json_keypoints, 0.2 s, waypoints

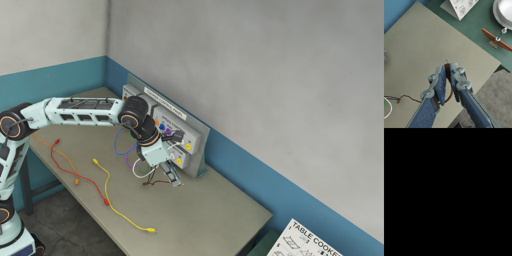R 415 -420 368, 43 -32 -85, -57 -82 1, 10. Base. Camera -176 -845 1072, 68 47 -57, 66 -72 20
{"arm": {"points": [363.3, -382.4, 469.3, 423.5, -408.0, 367.5, 406.1, -432.7, 367.9]}, "base": [0.0, 0.0, 0.000]}

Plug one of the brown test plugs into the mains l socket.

{"arm": {"points": [377.8, -333.9, 465.3, 435.8, -358.6, 362.7, 425.0, -375.9, 362.8]}}
